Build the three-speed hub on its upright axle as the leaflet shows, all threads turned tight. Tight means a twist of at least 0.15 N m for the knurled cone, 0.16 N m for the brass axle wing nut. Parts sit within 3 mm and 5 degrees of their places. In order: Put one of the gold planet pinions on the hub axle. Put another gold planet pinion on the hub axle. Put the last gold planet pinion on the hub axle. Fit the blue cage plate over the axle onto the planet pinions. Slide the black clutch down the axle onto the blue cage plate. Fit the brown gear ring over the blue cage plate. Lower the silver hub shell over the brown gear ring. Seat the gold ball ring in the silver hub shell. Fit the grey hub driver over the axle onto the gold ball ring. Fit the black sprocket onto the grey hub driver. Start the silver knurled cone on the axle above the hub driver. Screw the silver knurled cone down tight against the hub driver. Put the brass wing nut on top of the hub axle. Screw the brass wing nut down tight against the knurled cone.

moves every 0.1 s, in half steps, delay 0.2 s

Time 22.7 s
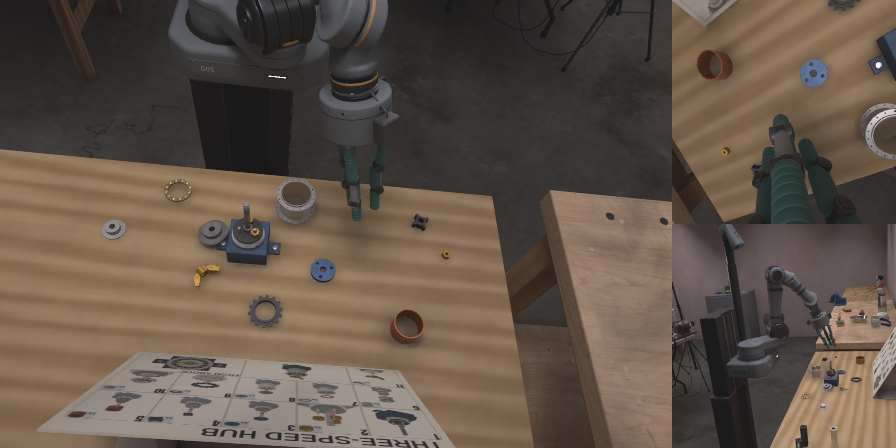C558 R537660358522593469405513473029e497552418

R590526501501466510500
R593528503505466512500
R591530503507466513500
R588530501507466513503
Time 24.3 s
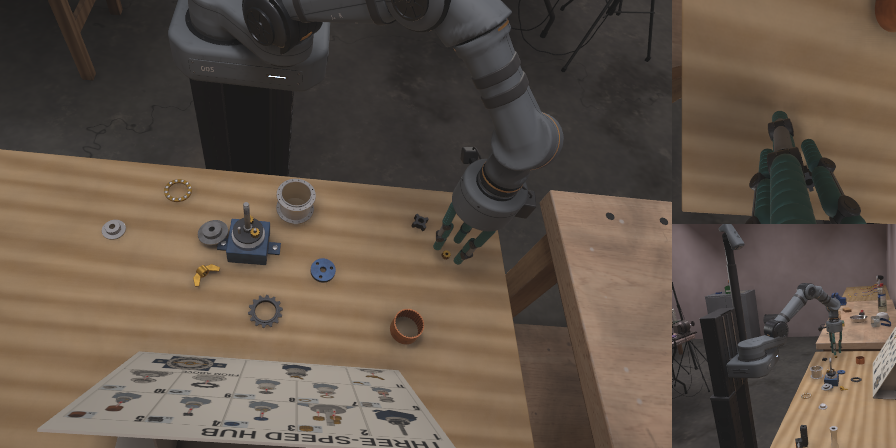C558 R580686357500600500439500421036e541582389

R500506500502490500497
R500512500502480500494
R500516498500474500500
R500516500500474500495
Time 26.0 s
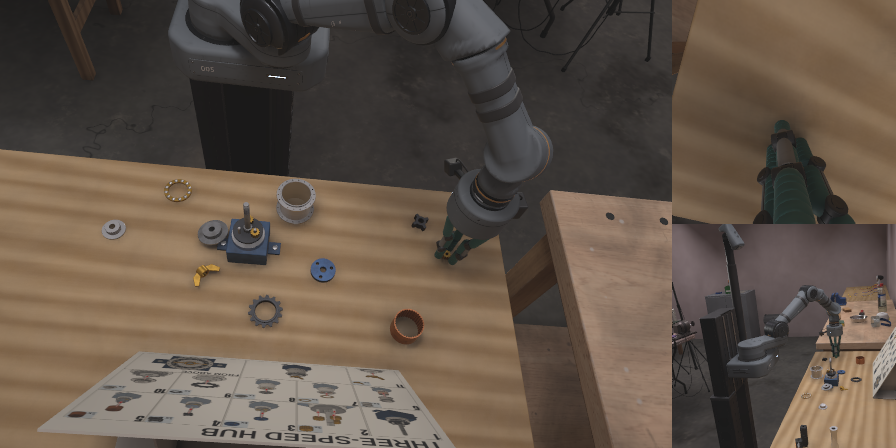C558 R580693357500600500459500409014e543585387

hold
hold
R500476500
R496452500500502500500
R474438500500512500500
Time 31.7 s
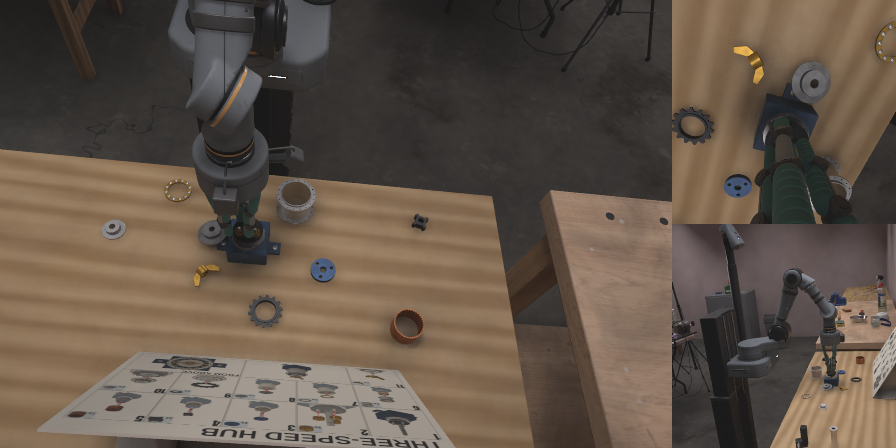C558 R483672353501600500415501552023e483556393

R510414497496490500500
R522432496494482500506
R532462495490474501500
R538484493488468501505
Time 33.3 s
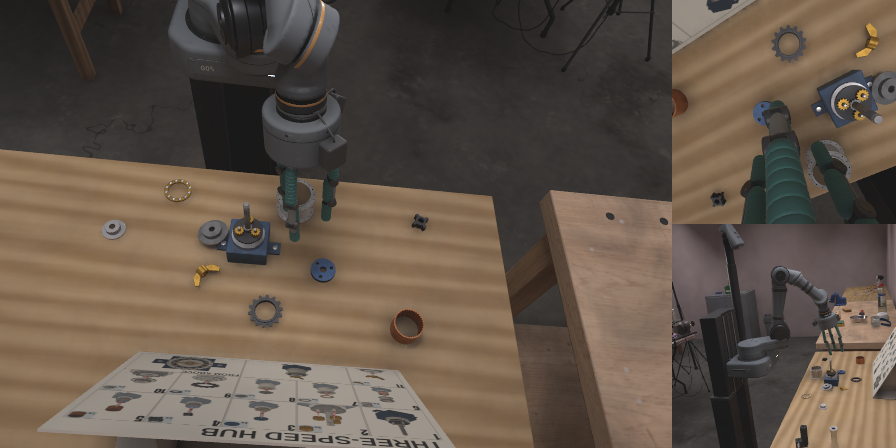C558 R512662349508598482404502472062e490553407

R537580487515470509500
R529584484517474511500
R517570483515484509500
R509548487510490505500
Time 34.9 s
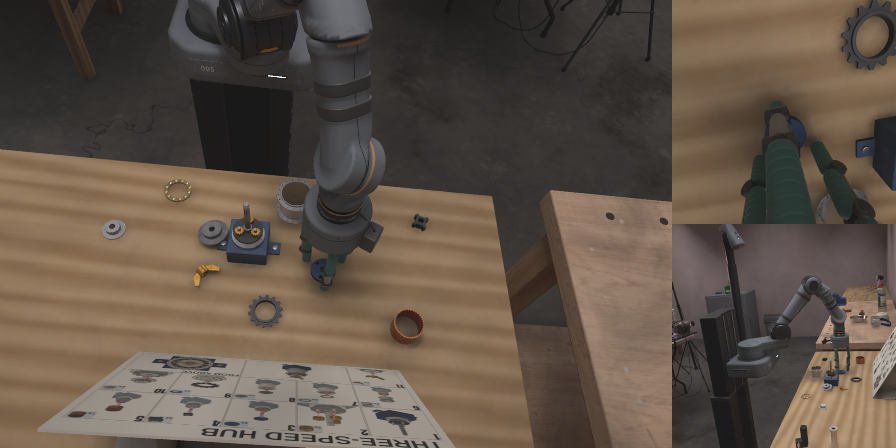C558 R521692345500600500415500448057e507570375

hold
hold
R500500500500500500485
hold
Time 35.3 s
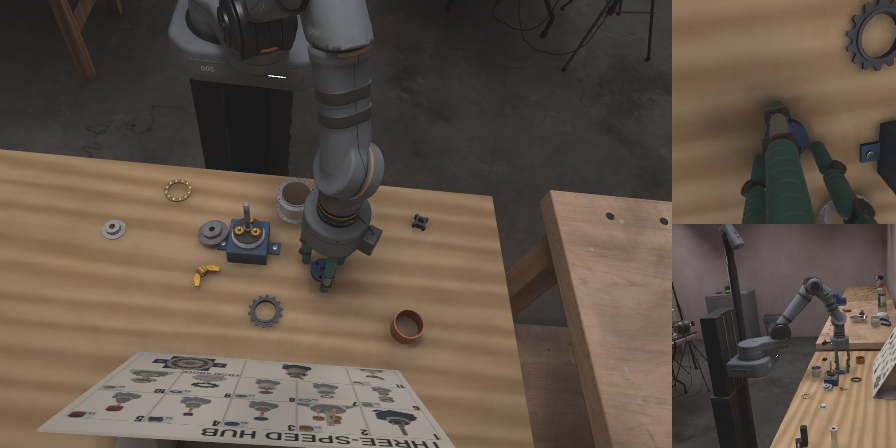C558 R521693345500600500415500448057e507570375

hold
hold
hold
hold
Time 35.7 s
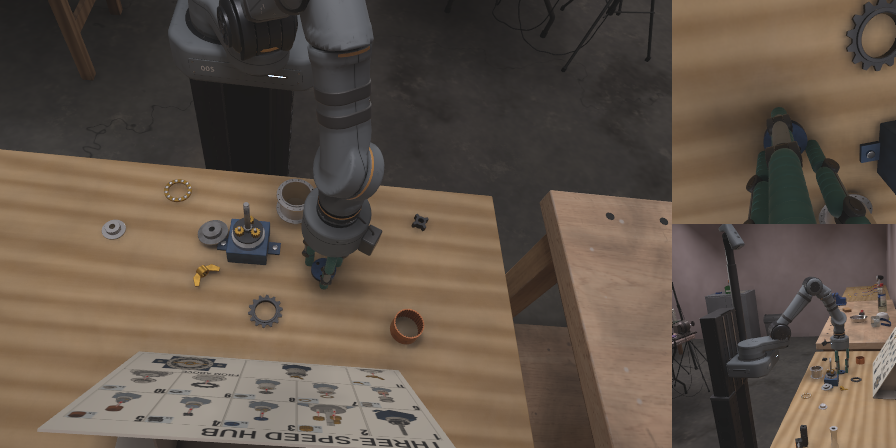C558 R521693345500600500415500447044e507571375

R500476500
R498452500500502500500
R488428503500512500500
R477418508500522500500
R469420509500530500500
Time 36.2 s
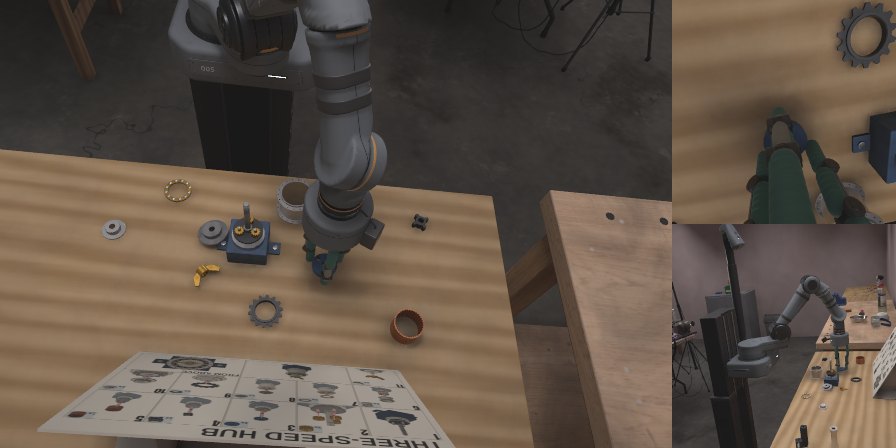C558 R521687345500600500414500449044e505568377

R465428511500536500500
R465432511500538500500
R465434511500538500500
R461438511502536502500
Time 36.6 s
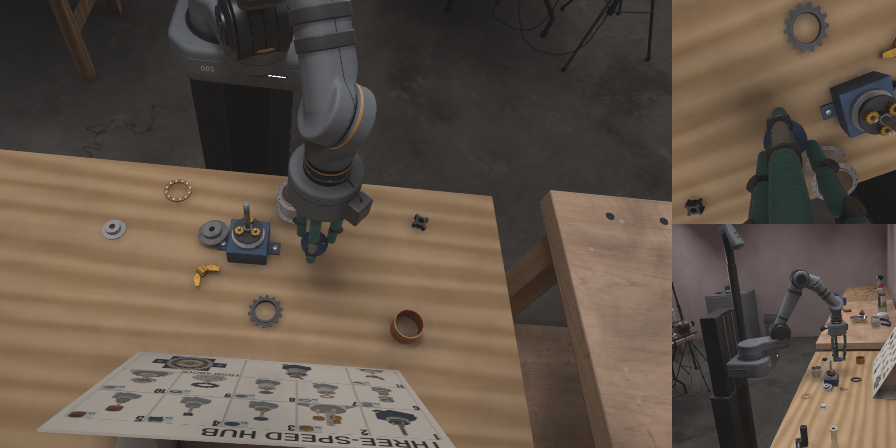C558 R514670347500600499405500470044e498559388

R453442512502536502500
R445450514502536502500e475486542
R435460519502536500500
R428474524500534500500
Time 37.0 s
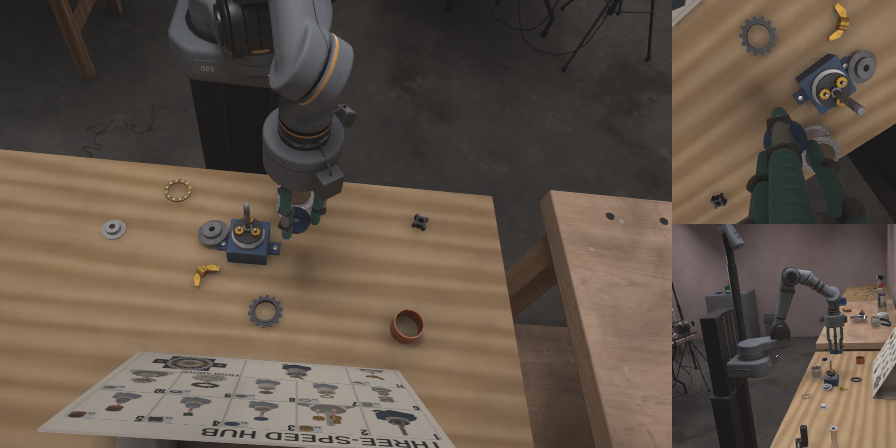C558 R505657350500600500400500496044e491555398

R422488522500532502500
R439506519502522502500
R465520511502512502500
R486522503
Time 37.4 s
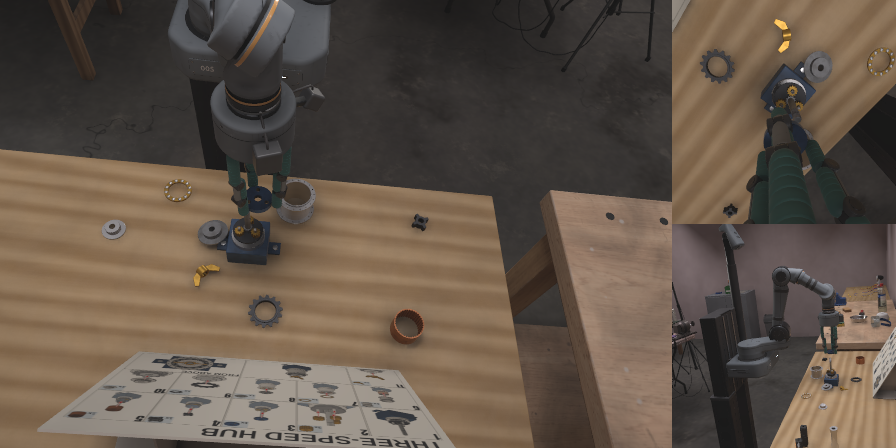C558 R488652355501600500402501522044e483552407

R496514500
hold
hold
hold
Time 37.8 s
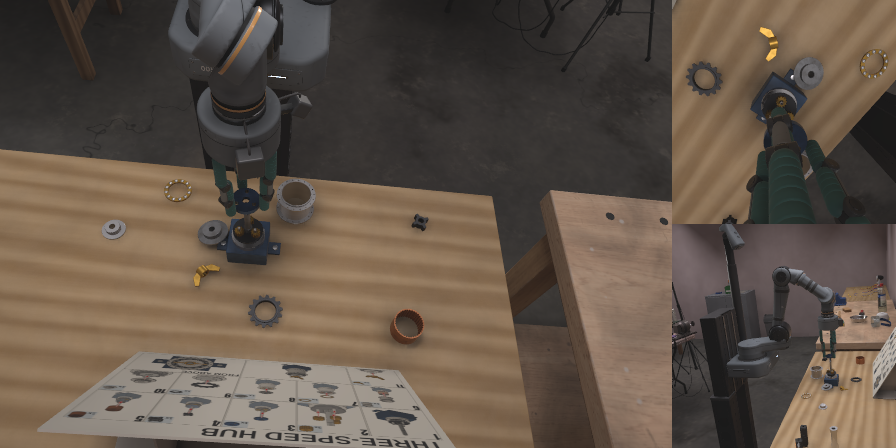C558 R486656355500600500403500524044e483552406

R502506500500504500500
R500516502500506500500
R500526502
R500532502
R500540500
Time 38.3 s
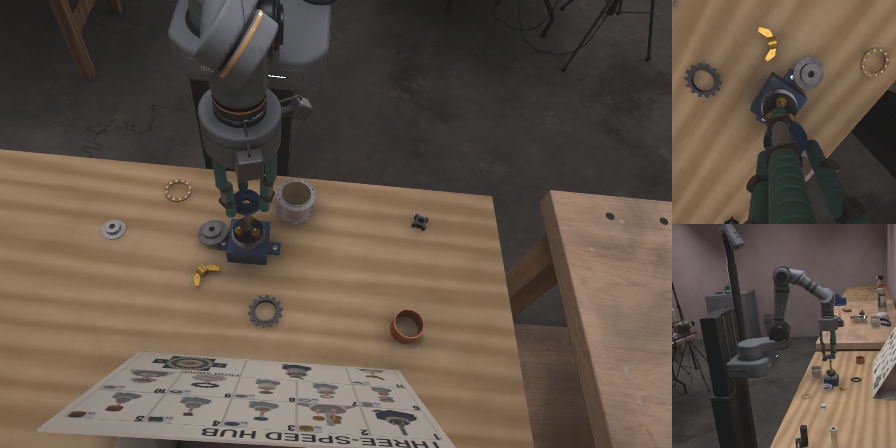C558 R487658355500600500404500526044e483553404

R500548500498500498500
R500550500
R500546500
R502534502
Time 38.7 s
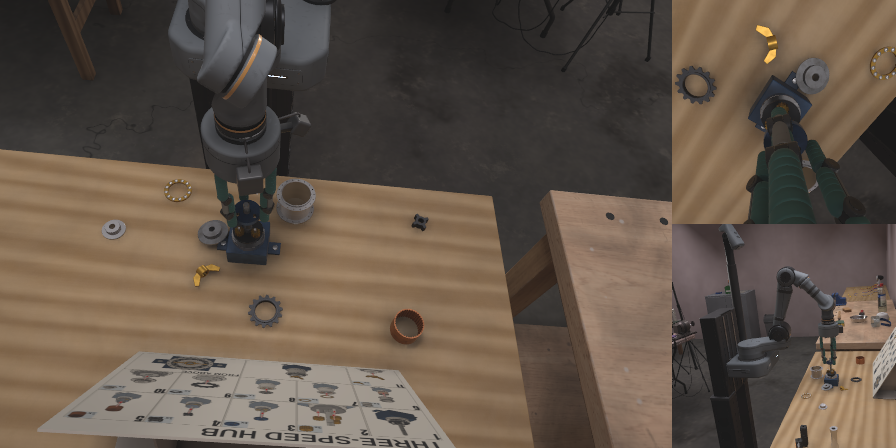C558 R487667355500600500404500526044e484554398

R502520502
R500512500
R500510502
hold
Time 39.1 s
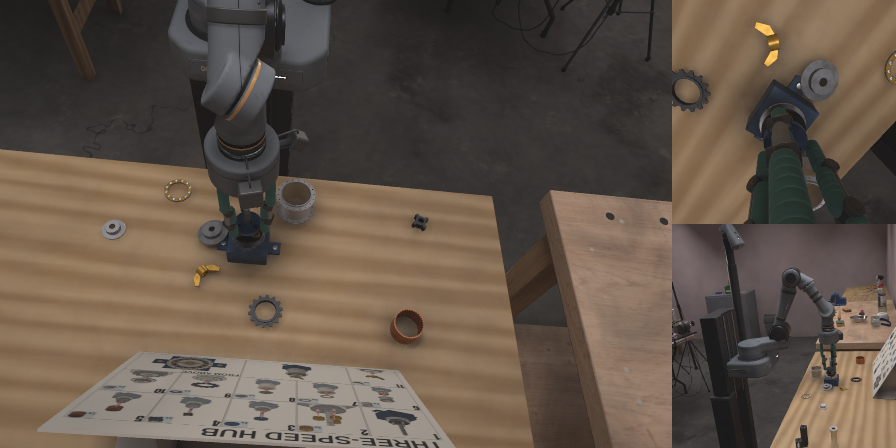C558 R487674355500600499404500526044e484555394

hold
hold
R500500500500500500511
hold
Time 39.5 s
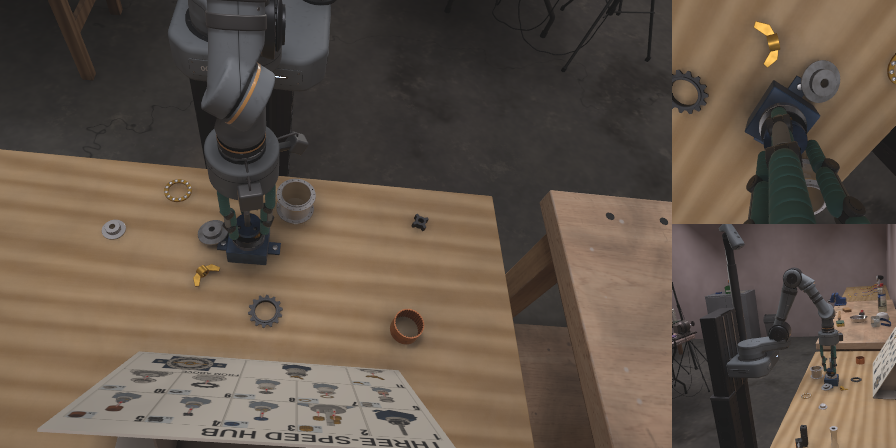C558 R487675355500600499404501526044e484556393

hold
hold
hold
hold
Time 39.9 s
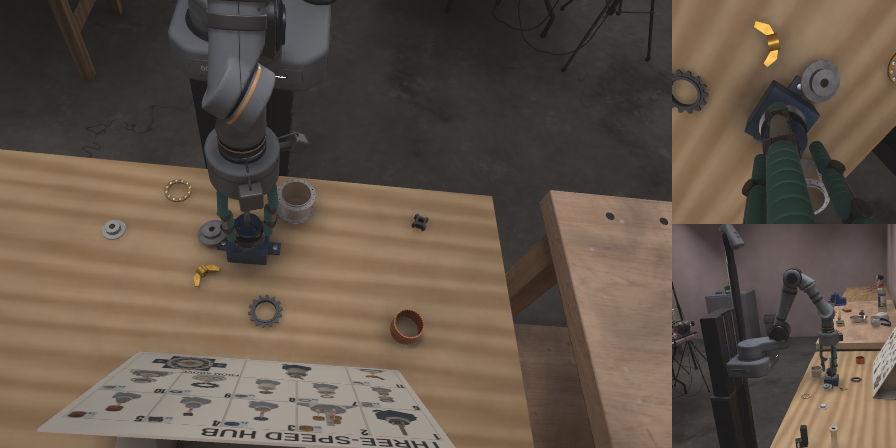C558 R487675355500600499404501526055e484556393

R500486500
R500464500
R500434500
R500410500
R510408503500494500500
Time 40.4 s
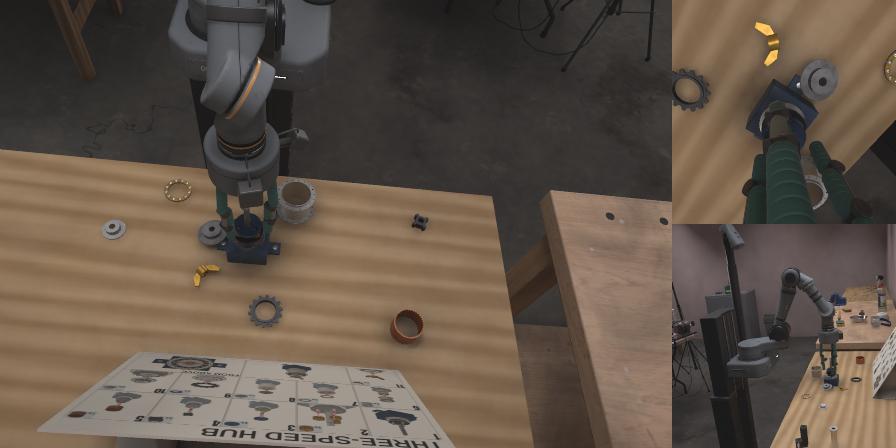C558 R487670355500600499404501526055e483554400

R527430506498486500500
R547462510494476498500
R561492513492468499500
R568508517492464499500
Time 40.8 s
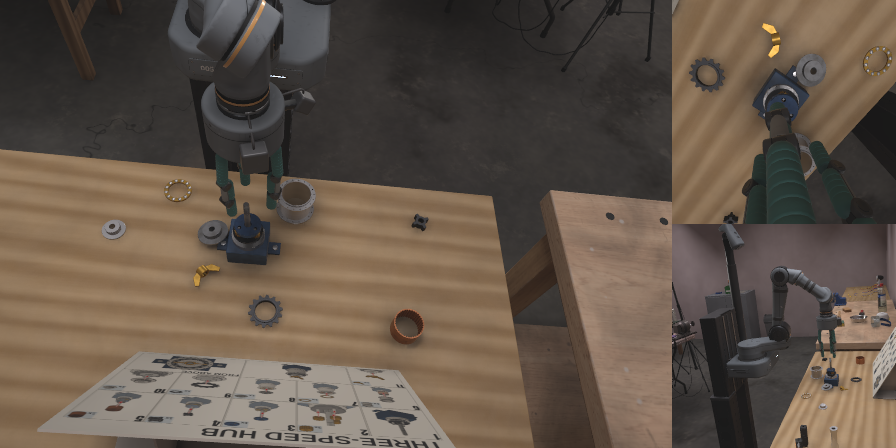C558 R490653356501600497402501520055e484552412

R567512515490462499500
R567512515490462497500
R568510517490464497500
R568510517490464497500
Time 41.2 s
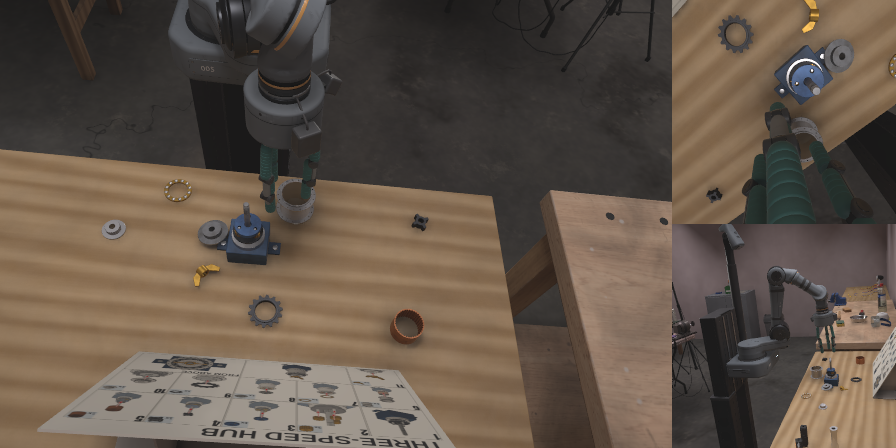C558 R504654359503599490400502493055e487552416

R568512517490464497500
R568512517490464497500
R568512517490464497500
R570512517492464497500
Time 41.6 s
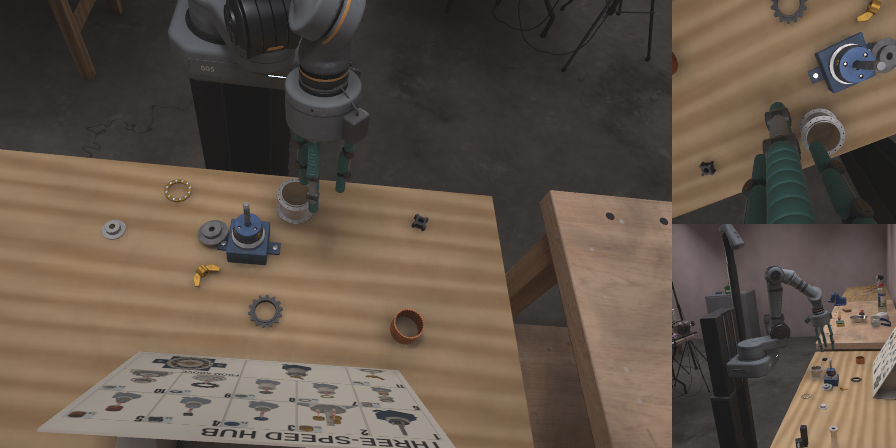C558 R517656363507599485405503470055e490552419

R572516516494462498500
R574520518496462500497
R578526520498462504500
R582530522500464506500
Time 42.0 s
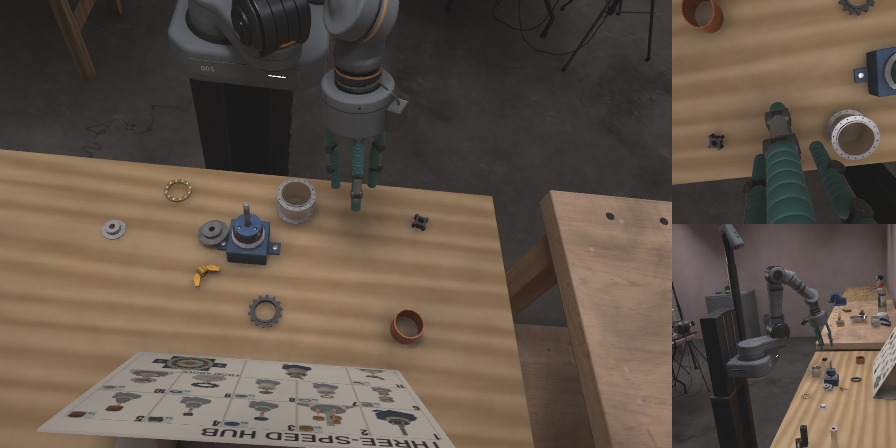C558 R534660367514597481419500442055e497552417

R584534523505464508500
R584536521505464508500
R580540520505464508500
R571548514507466509500
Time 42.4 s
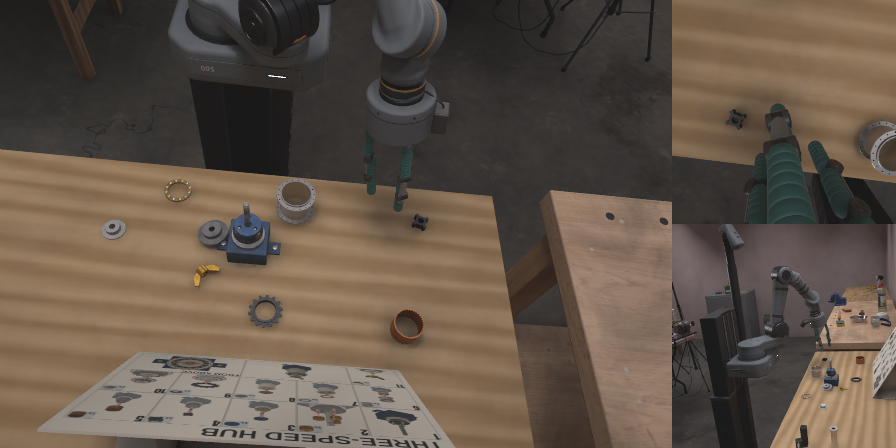C558 R552667372512598487438497422052e512555410

R561562505511468513500
R544566497511472513500
R525558492509480511500
R511540491507490507500
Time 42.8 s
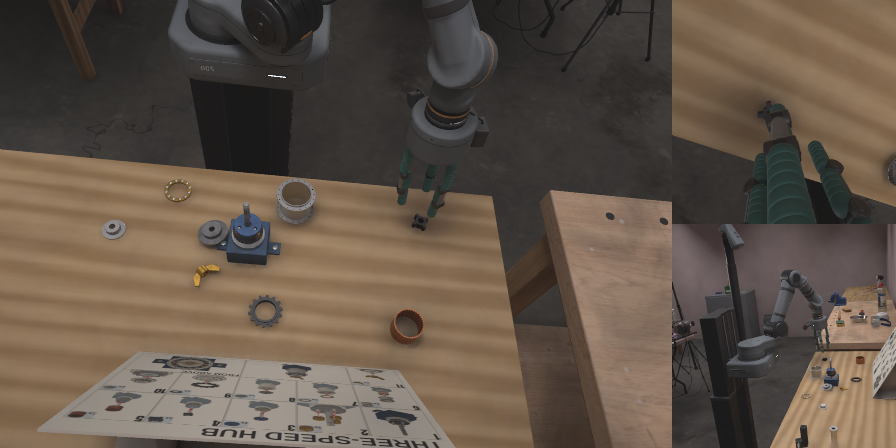C558 R566678374505600496459498409052e530565401

R504522494504496504500
R502508496502498500500
R500502498
hold
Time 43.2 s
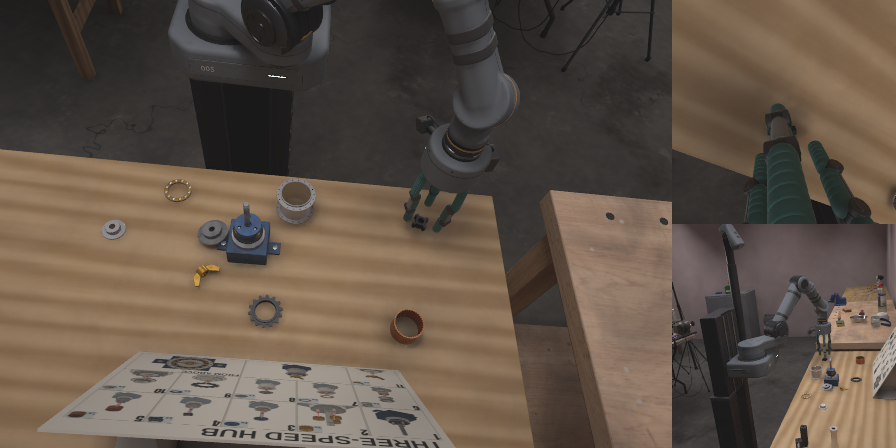C558 R569686373499600500466500406052e535571397

hold
hold
R498514500500500500491
R496528502500502500489
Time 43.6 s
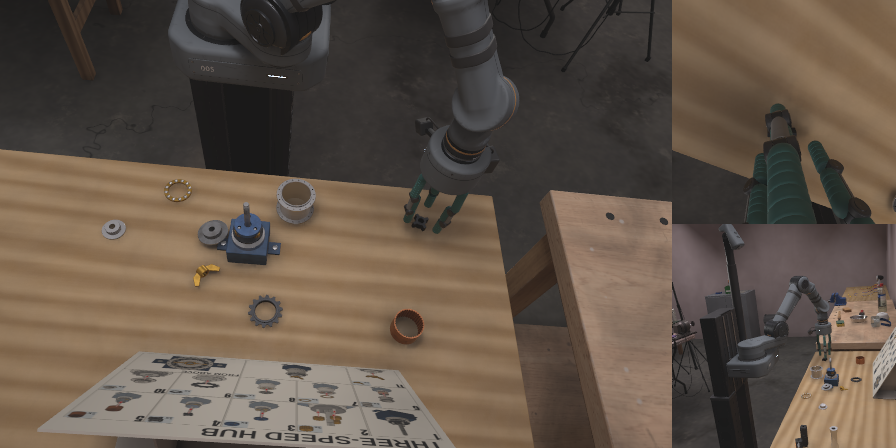C558 R569686372500600500467500406052e535570397

R498530502
R500524500
R500514500
R500508500
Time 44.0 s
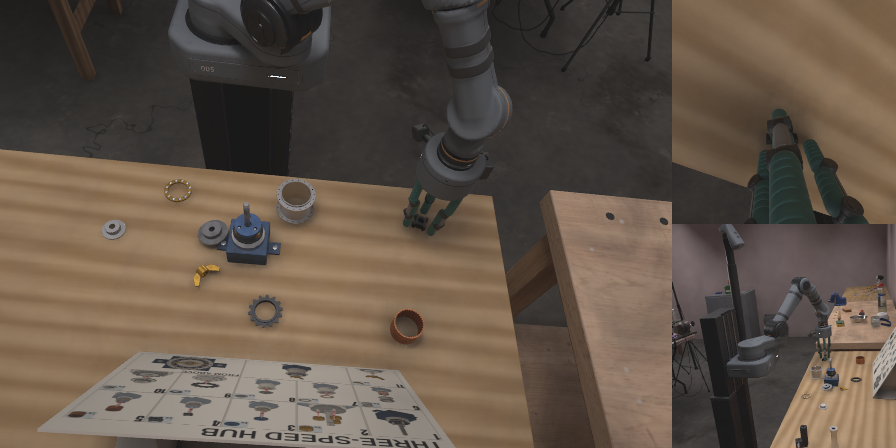C558 R568691373500600500466500406041e537573395

hold
hold
R500500500498500500485
hold
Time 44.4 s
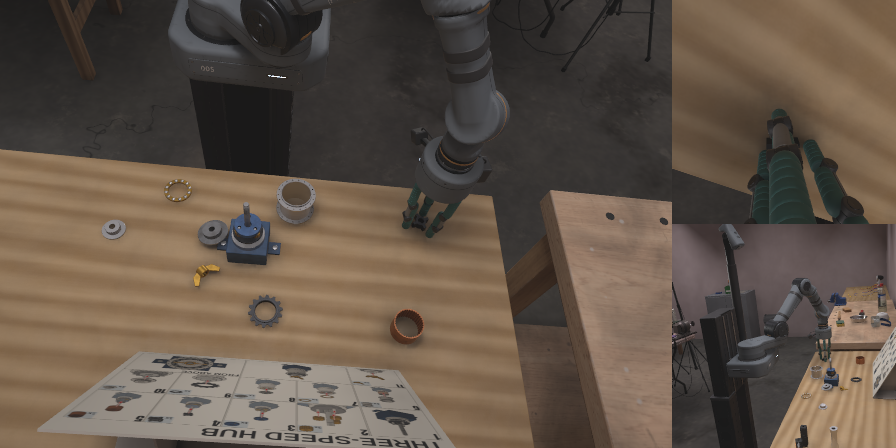C558 R568693373500600500466500406041e537574395

hold
hold
hold
hold
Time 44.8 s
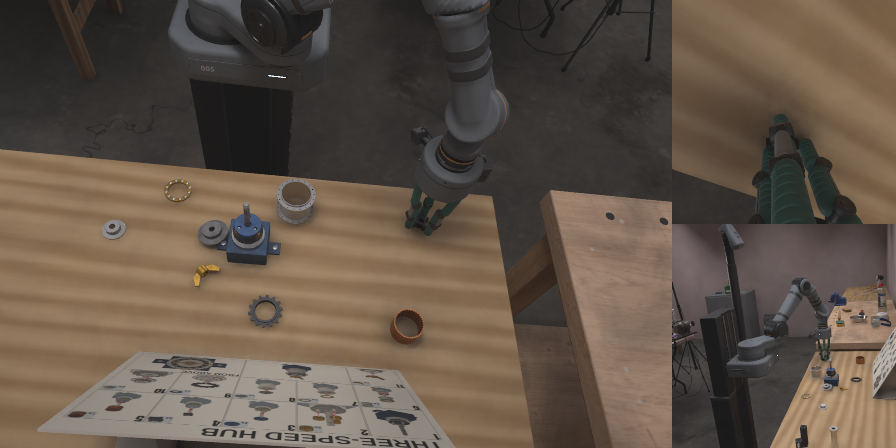C558 R568693373500600500466500406029e538574395

R500500500500500500497
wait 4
R500478500
R494452498
R471436494500504500500
R447434490502508500500
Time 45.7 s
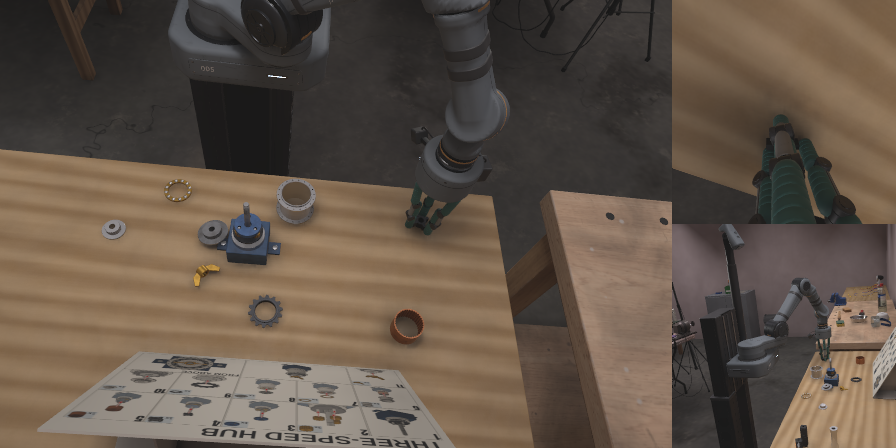C558 R569690373500600500466500406028e535571397

R424442482502512500500
R410450479500514502500
R404454480500514502500
R404454482502514502500
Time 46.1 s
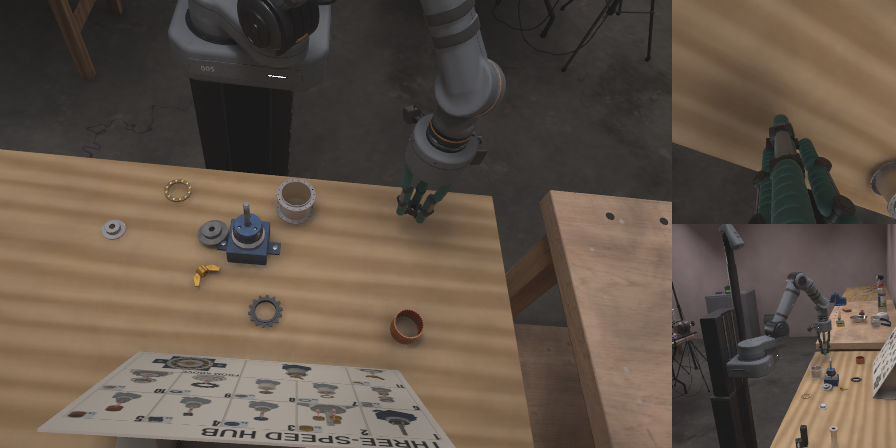C558 R556677370501600500460500409028e520562399

R404454480502516502500
R404454478500516502500e431476522
R404454478500516502500
R404452480500516502500
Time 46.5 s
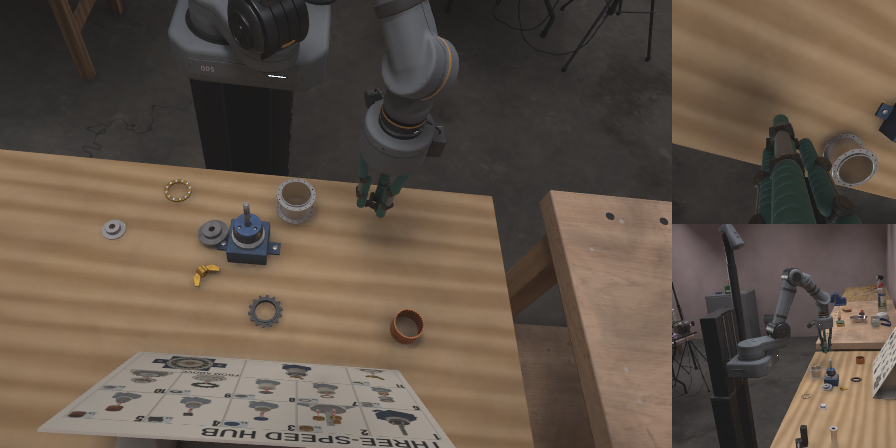C558 R535666365501600500450500414028e504555402

R402454480500516502500
R402458478502516502500
R400466478502516502500
R400474476500516502500
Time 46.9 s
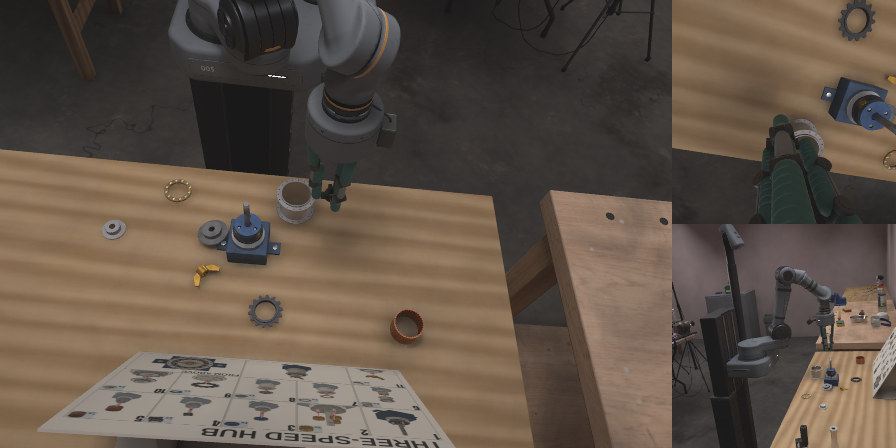C558 R515656361501600499440500420028e489552407

R400484476500516502500
R408492479500516502500
R435508485500512502500
R463522491500508502500
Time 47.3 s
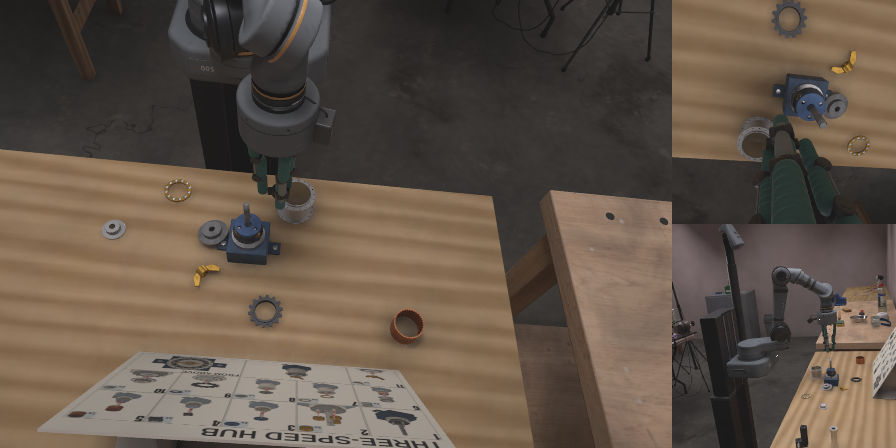C558 R493651356500600500431500428028e479552408

R486522497
R496514498
hold
hold
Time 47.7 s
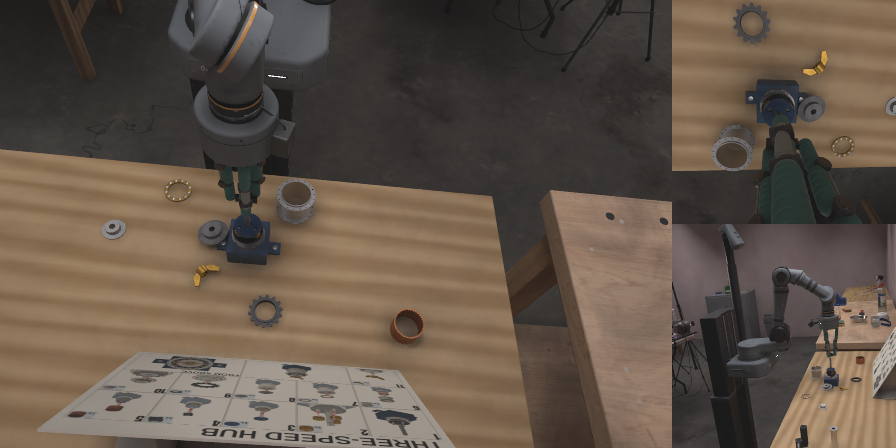C558 R486655354500600500427500431028e477552405

hold
R500506500500498498500
R500514502
R500520500
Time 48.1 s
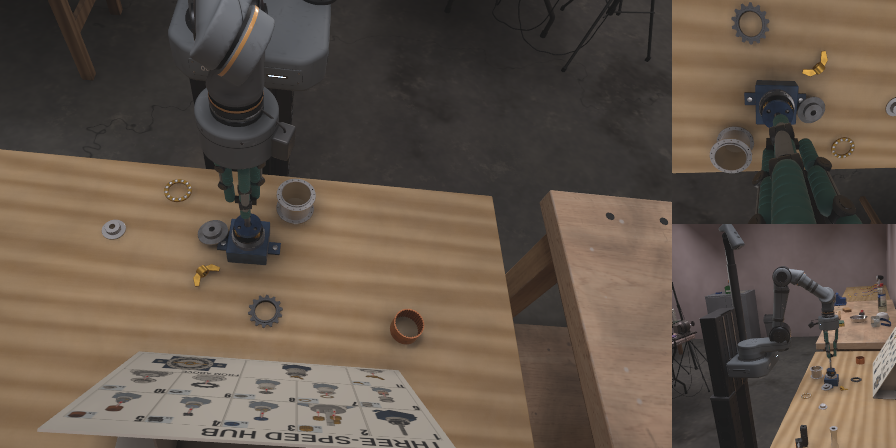C558 R486655354500600500427500431028e478552405

R502524500
R502532500
R500538502
R500538502
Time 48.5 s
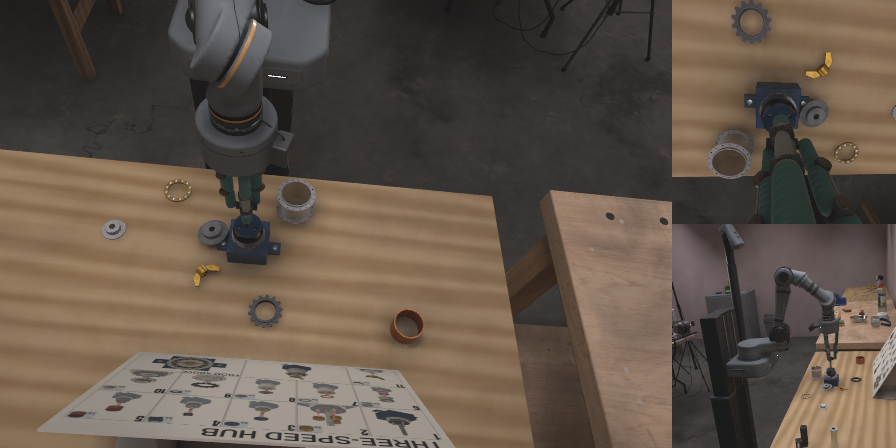C558 R486660354500600500428500431028e478553403

R500538500
R500534500
R500530500
R500520500
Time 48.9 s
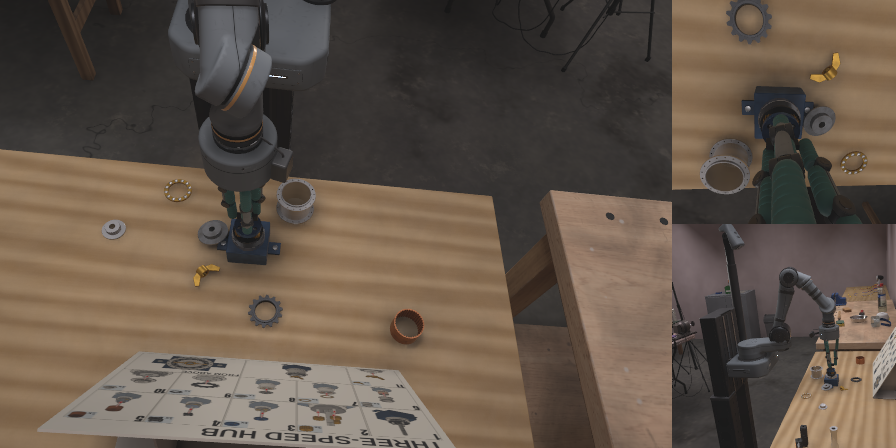C558 R486670354500600500428500431028e479554396

R500510500
R500502500
hold
hold
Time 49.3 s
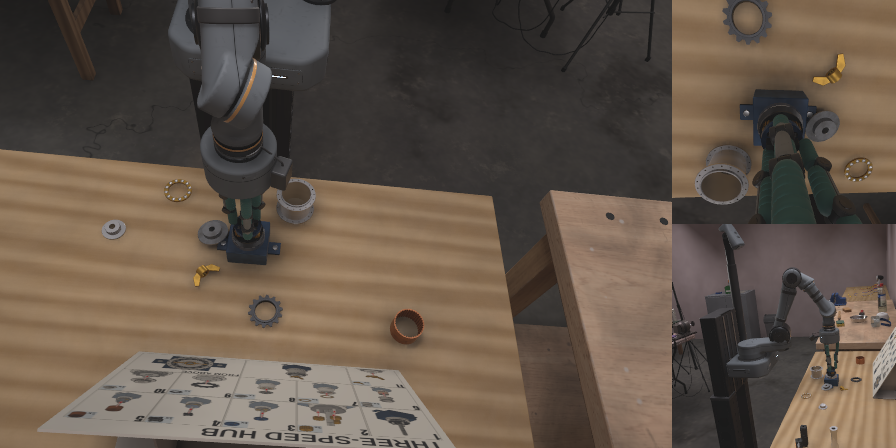C558 R486672354500600500428500431028e479555394

R500502500500498500512
hold
R500500500500500500500
hold
hold
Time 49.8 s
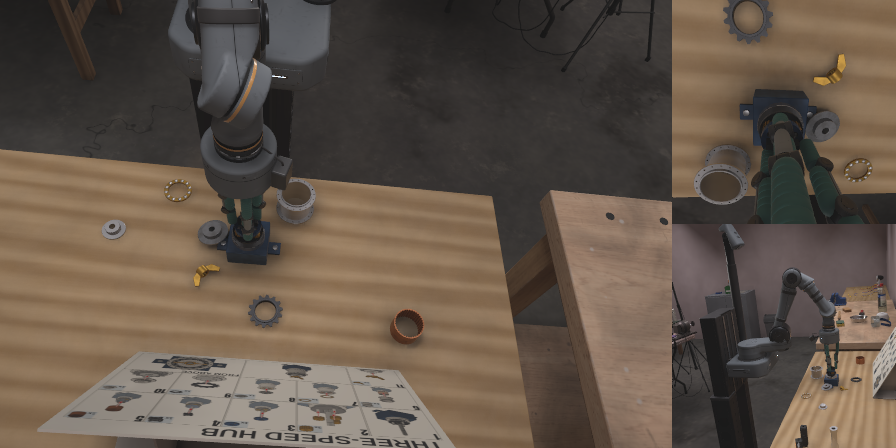C558 R486673354500600500428500430035e480555393

hold
R500488500
R500466500
R500438500
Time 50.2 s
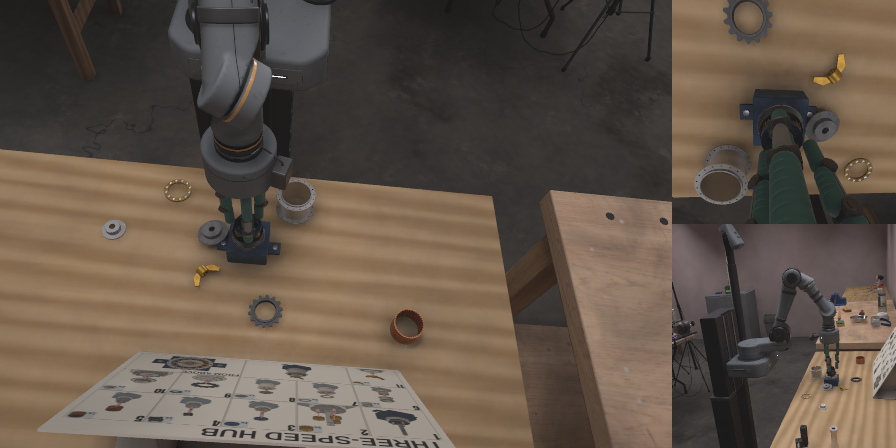C558 R486672354500600500428500430040e479555394

R500416500
R511418493496500498503
R533442483492500495500
R560472471485498493506
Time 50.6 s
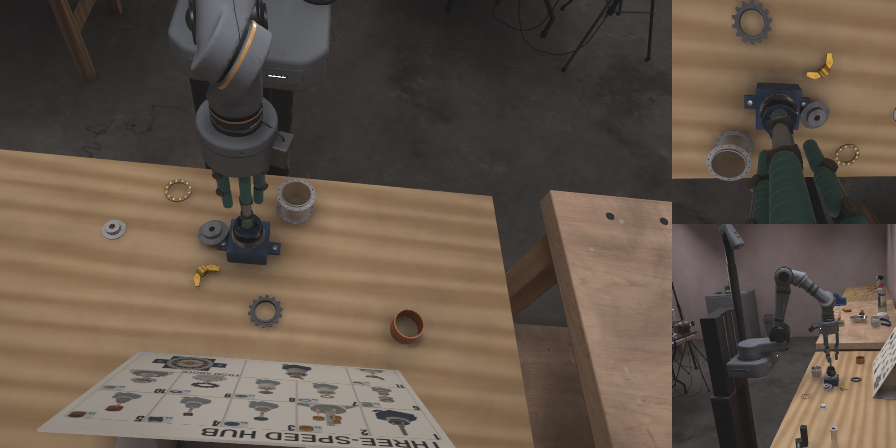C558 R486658354501600499428500430040e478553403

R583500459477498490500
R599514454473498486505
R601516454471496486500
R598516452471496486506
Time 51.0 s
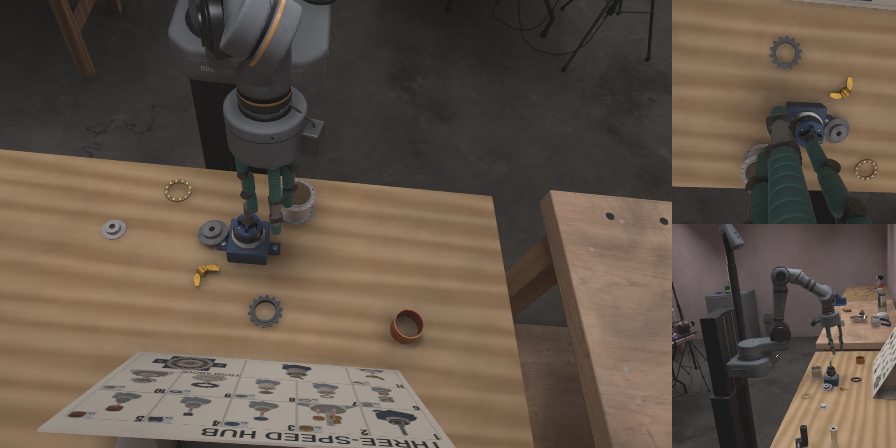C558 R500654347507599486429495430047e480552408

R600516452471498484500
R600518452477498488506
R597520454487498493500
R597526456500496498508
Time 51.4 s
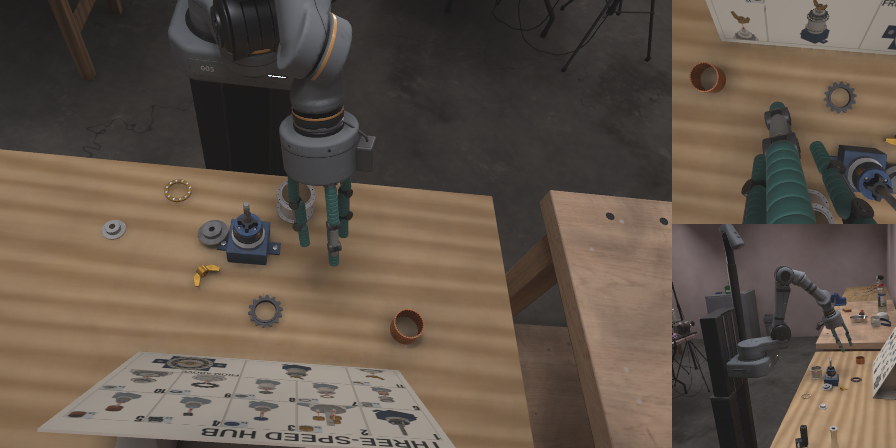C558 R521657337517593467429488430057e489553406

R597530456510496503500
R593534458519498507508
R589542459523498510500
R575550462525498512503
